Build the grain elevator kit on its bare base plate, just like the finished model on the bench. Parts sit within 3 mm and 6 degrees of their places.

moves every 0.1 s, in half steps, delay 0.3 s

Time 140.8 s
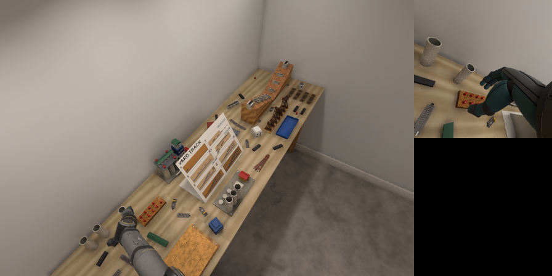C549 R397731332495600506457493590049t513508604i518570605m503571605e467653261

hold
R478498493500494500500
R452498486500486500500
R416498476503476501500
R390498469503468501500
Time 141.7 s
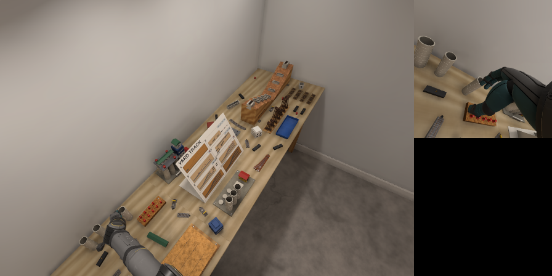C549 R379731326494600506442492581049t513508604i518570605m503571605e460658265

R353496455503456503500
R363502460503458503500
R401518471501470504500
R445532484501482504500
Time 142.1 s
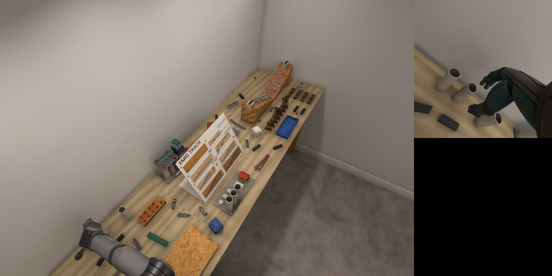C549 R352730318492599506422490562049t513508604i518570605m503571605e449670270

R479528495
hold
hold
hold
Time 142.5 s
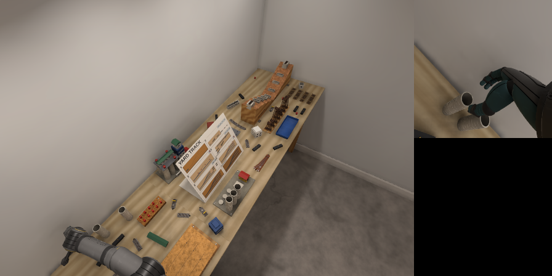C549 R339734314490599506415488551049t513508604i518570605m503571605e441682272

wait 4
R503498501
hold
hold
hold
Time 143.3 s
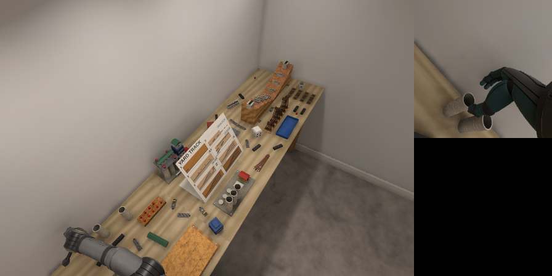C549 R339734314490599506415488551049t513508604i518570605m503571605e440683272

R500512500
R500526500
R500546500
R500556500500498500500t500503500i500497500m500498500
R500556500t500506500i500495500m500495500
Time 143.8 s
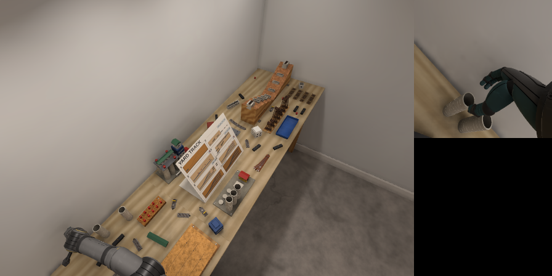C549 R339735314490599506415488551049t513508604i518570605m503571605e440683272

R500546500i500495500
R500526500t500505500i500495500m500496500
R503512501t500504500i500495500m500496500
R503502501t500504500i500495500m500496500
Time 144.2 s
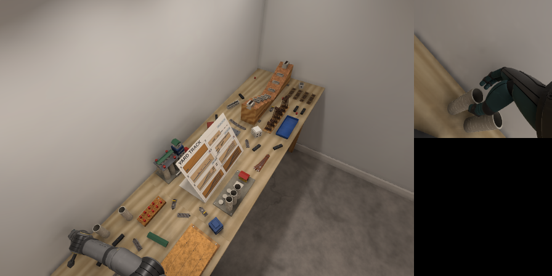C549 R339744314490599506414488550043t513512604i518566605m503568605e439686273

Rt500504500i500495500m500496500
Rt500504500i500495500m500496500
Rt500499500i499500500m500496500
Ri500501500m500496501
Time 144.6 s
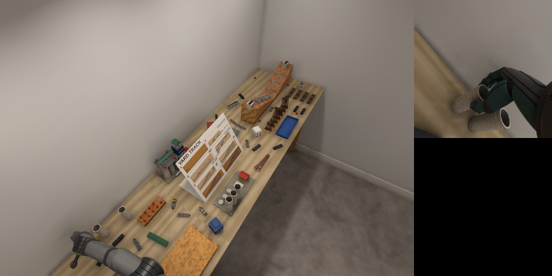C549 R339747314490599506414488550033t513516604i518561605m503563605e439686273

R500496500t500504499i500496499m500501500
R500482500t501510499i500493499m500500499
R500466500t500508499i500495499
R501452502t500506499
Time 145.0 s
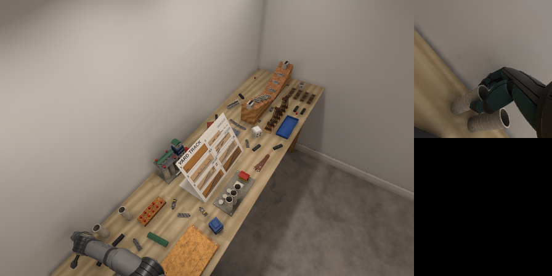C549 R339747314490599506414488550032t513515604i518560606m503560606e439686273

R503452501t500506499
R503464501t501507499i499494499m500498500
Rt501508499
hold
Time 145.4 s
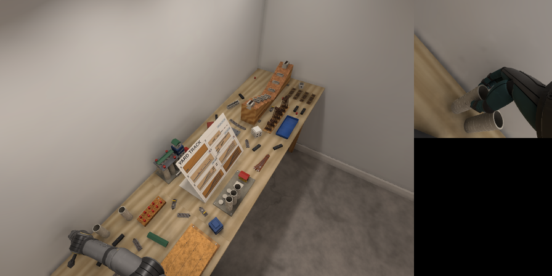C549 R339740314490599506414488550030t513517604i518559605m503561605e440684273

Rt501509499
Ri500493499
R500496500m501498499
R506478498m501497499
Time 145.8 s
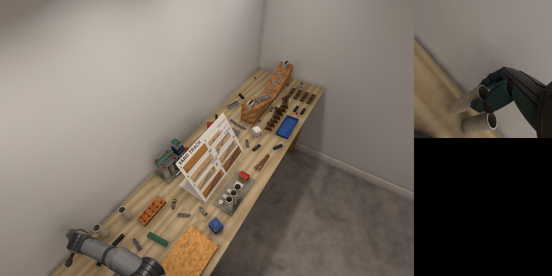C549 R339738314490599506414488550030t513517604i517559606m503561605e440683273

R511454496t500509498i500493498
R527412492
R543380495500504500500t501510498
R572370505500508500500e567414492
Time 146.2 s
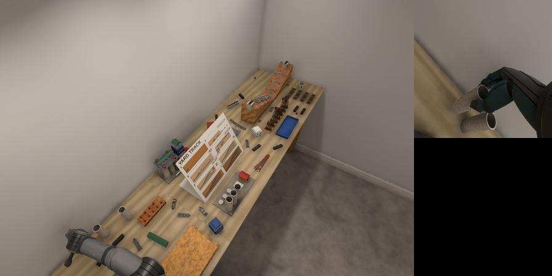C549 R339735314490599506414488550030t513517605i518559606m504560605e441681272

R597382519500514500500
R624418539498520501500t501512498i499492499
R639450552497524499500
R650480563497528499500i499492498
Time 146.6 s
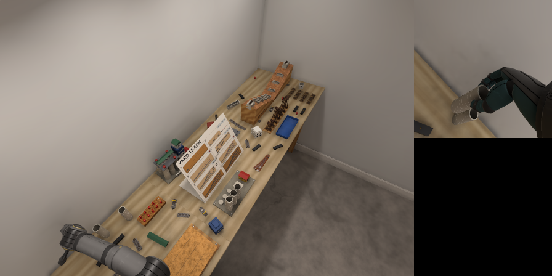C549 R350715314489599507416487553030t513517604i518559605m504560605e451668271

R652492569499530498500t501511498
R653500573499530498500
R653500573499530498500
R651500571499530498500
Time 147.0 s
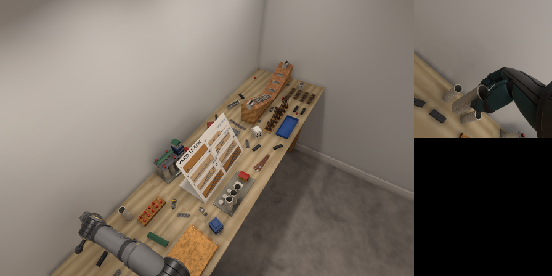C549 R374709324490599508425487565029t513517605i518559605m504560605e468655266

R650500570499530498500
R650500570499530498500
R651500571500530500500
R651500571500530500500
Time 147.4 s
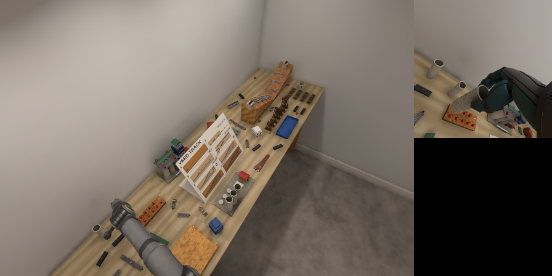C549 R401709336492599509438488578029t513517605i518559605m504560605e478650260

R651500571500530500500
R650502570499530498500
R650504570499530498500
R649512568499530498500
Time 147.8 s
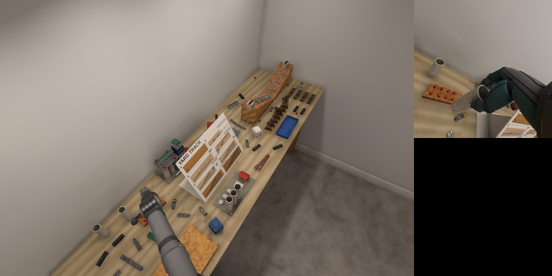C549 R427709348493599511453488588029t513517605i518559605m504560605e484648256

R648520568500530500500
R646532565500530500500
R644544563500530500500
R642556560499530498500e531518548
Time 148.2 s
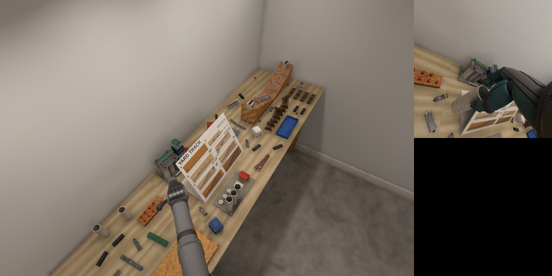C549 R453711360496599511470488595029t513517605i518559605m504560605e487648258

R640564559500532500500
R641566558500532500500
R639568557500532500500
R634570554501530497500
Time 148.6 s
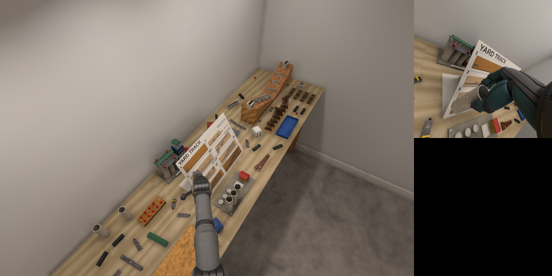C549 R478719371498599511487489599029t513517605i518559605m504560605e492651266

R624572552501528497500
R588568535502520499500
R548560520
R515540507
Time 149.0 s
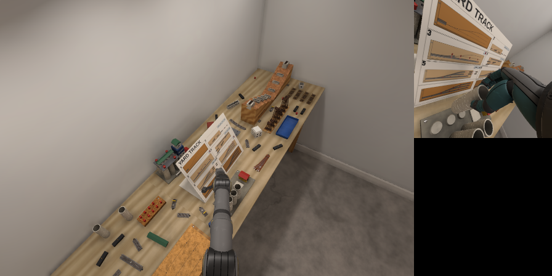C549 R502732380500599511506489599029t513517605i518559605m504560605e498658277

hold
hold
hold
hold
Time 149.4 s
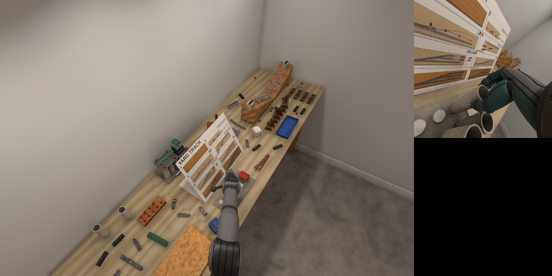C549 R509740383500599512510488599029t513517605i518559605m504560605e500662281

hold
hold
R497500499t502511497m500497499
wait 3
R499504503497502499500
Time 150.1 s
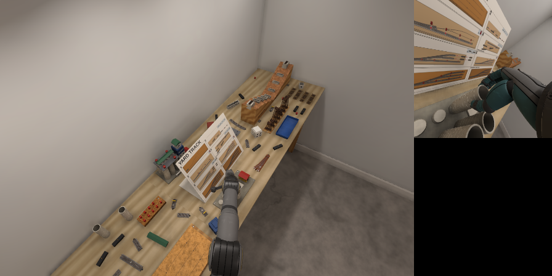C549 R508740383500599512510488599029t513517604i518559605m504560605e500661281

R499512503
R499518503
R498520501
R498520501
